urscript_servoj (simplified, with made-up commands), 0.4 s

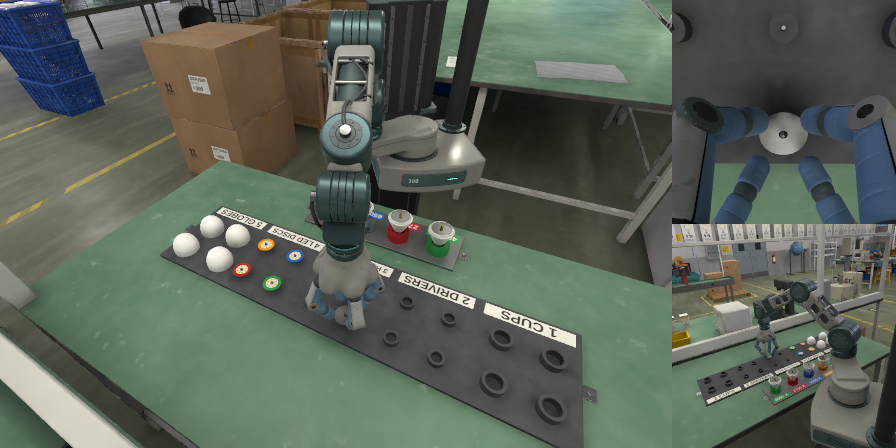R joints 71 -61 40 85 0 55 -23, 559 -238 42, 0 0 -100, 97 23 0, 43, tips 0 -30 158, 32 0 157, 0 32 158, -31 0 158. Torso joints 537. Base. Camera 926 -264 575, -75 3 -66, 7 100 -3
servoj([1.2421, -1.0619, 0.7038, 1.4753, 0.0002, 0.9620, -0.4091])
rq_move(187)
set_thumb([0.000, -0.030, 0.158])
set_index([0.032, 0.000, 0.157])
set_middle([0.000, 0.032, 0.158])
set_ring([-0.031, 0.000, 0.158])
set_torso([0.537])
set_base([0.000, 0.000, 0.0000])

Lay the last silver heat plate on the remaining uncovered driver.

servoj([1.2674, -1.0900, 0.7439, 1.4577, 0.0001, 0.9397, -0.4058])
rq_move(210)
set_thumb([0.000, -0.023, 0.158])
set_index([0.024, 0.000, 0.157])
set_middle([0.000, 0.024, 0.157])
set_ring([-0.024, 0.000, 0.158])
set_base([0.000, 0.000, 0.0002])
